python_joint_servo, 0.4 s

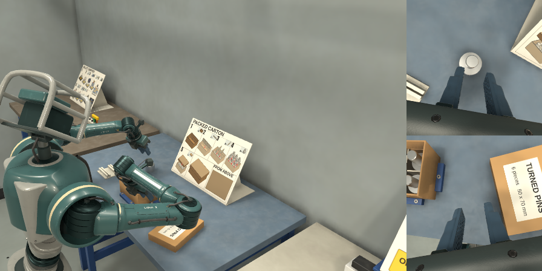R joints 76 17 -80 126 -128 101 83, 380 17 149, 48 15 -86, 29 -96 0, 29. L joints 74 59 -72 85 -119 71 46, 601 413 123, 48 15 -87, 32 -95 1, 29. Torso joints 438. Base. Camera -222 -1098 958, 57 72 -40, 79 -62 1
right.servo_j([1.331, 0.298, -1.388, 2.191, -2.236, 1.755, 1.451])
right.gripper.move(0.029)
left.servo_j([1.285, 1.032, -1.252, 1.478, -2.080, 1.241, 0.795])
left.gripper.move(0.029)
torso.move(0.438)
base.move(0.000, 0.000, 0.000)

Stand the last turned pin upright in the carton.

right.servo_j([1.331, 0.297, -1.388, 2.190, -2.236, 1.755, 1.451])
left.servo_j([1.279, 1.022, -1.254, 1.455, -2.081, 1.229, 0.785])
left.gripper.move(0.046)
